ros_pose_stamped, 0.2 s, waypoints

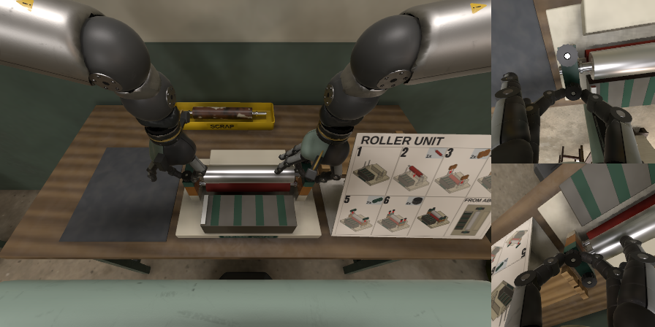R 388 -162 133, -1 0 -100, 46 89 0, 21, tips 0 -20 144, 23 78 145, 0 18 146, -23 84 143. L 386 148 134, 0 0 -100, -21 -98 0, 20, tips 0 20 144, 23 -88 141, 0 -17 146, -23 -77 145. Base. Head 0 55. Camera 125 0 559, 57 0 -82, 0 -100 0
right_pose: {position: {x: 0.3876, y: -0.1620, z: 0.1326}, orientation: {x: -0.235, y: -0.972, z: 0.000, w: 0.005}}
right_gripper: {position: 0.0207}
right_thumb: {thumb_x: 0.0000, thumb_y: -0.0205, thumb_z: 0.1445}
right_index: {index_x: 0.0230, index_y: 0.0779, index_z: 0.1450}
right_middle: {middle_x: 0.0000, middle_y: 0.0179, middle_z: 0.1461}
right_ring: {ring_x: -0.0230, ring_y: 0.0841, ring_z: 0.1431}
left_pose: {position: {x: 0.3861, y: 0.1480, z: 0.1341}, orientation: {x: -0.994, y: 0.108, z: -0.001, w: 0.002}}
left_gripper: {position: 0.0201}
left_thumb: {thumb_x: 0.0000, thumb_y: 0.0204, thumb_z: 0.1444}
left_index: {index_x: 0.0230, index_y: -0.0881, index_z: 0.1407}
left_middle: {middle_x: 0.0000, middle_y: -0.0174, middle_z: 0.1459}
left_ring: {ring_x: -0.0230, ring_y: -0.0775, ring_z: 0.1450}
base: {forward: 0.0000, left: 0.0000, turn_left: 0.000}
head: {pan: 0.000, tilt: 0.959}

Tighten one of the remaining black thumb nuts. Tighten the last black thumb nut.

right_pose: {position: {x: 0.3899, y: -0.1632, z: 0.1328}, orientation: {x: -0.239, y: -0.971, z: 0.002, w: 0.003}}
right_gripper: {position: 0.0056}
right_thumb: {thumb_x: 0.0000, thumb_y: 0.0024, thumb_z: 0.1345}
right_index: {index_x: 0.0230, index_y: 0.0786, index_z: 0.1445}
right_middle: {middle_x: 0.0000, middle_y: -0.0143, middle_z: 0.1300}
right_ring: {ring_x: -0.0230, ring_y: 0.0878, ring_z: 0.1403}
left_pose: {position: {x: 0.3875, y: 0.1477, z: 0.1344}, orientation: {x: -0.994, y: 0.111, z: -0.002, w: 0.001}}
left_gripper: {position: 0.0051}
left_thumb: {thumb_x: 0.0000, thumb_y: 0.0092, thumb_z: 0.1402}
left_index: {index_x: 0.0230, index_y: -0.0890, index_z: 0.1403}
left_middle: {middle_x: 0.0000, middle_y: -0.0013, middle_z: 0.1399}
left_ring: {ring_x: -0.0230, ring_y: -0.0776, ring_z: 0.1450}
